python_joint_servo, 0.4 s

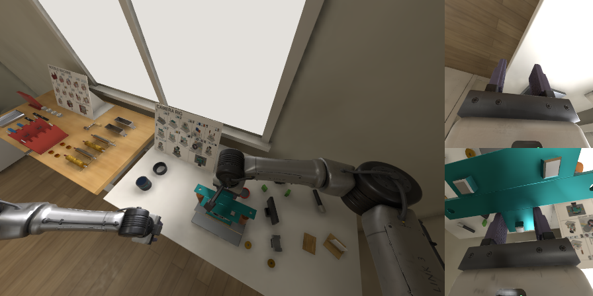R joints 85 15 -95 105 -97 86 -74, 435 22 257, 0 0 -100, 27 96 0, 49. L joints 74 67 -123 133 49 -62 -12, 281 300 89, 0 0 -100, 100 -1 0, 44. Torso joints 458. Base. Camera 233 12 779, 59 10 -80, 16 -99 0
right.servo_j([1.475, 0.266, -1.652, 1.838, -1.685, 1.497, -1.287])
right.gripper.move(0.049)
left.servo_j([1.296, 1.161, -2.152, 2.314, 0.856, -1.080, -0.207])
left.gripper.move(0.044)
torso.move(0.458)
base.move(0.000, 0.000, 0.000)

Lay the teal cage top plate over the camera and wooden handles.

right.servo_j([1.433, 0.233, -1.680, 1.776, -1.731, 1.460, -1.309])
right.gripper.move(0.040)
left.servo_j([1.296, 1.162, -2.152, 2.313, 0.856, -1.079, -0.208])
